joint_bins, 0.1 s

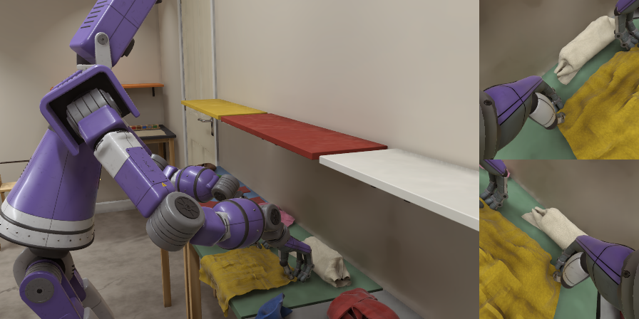R joints 47 43 -52 88 32 -44 30, 524 -213 14, 2 1 -100, 97 22 2, 2, tips 16 41 122, 21 58 124, 4 59 124, -12 57 122. L joints 51 16 -58 84 7 -63 50, 518 11 13, 2 0 -100, -99 14 -2, 7, tips 16 -40 122, 21 -63 125, 4 -61 124, -13 -59 122. Torso joints 490. Base. Camera 17 -1287 605, 31 93 -22, 95 -32 -2

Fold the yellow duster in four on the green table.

128 129 128 130 128 127 128 45 128 120 129 128 134 129 128 134 128 128 133 128 128 128 128 130 129 126 128 51 128 135 129 128 122 129 128 123 128 128 122 128 128 128 128 128
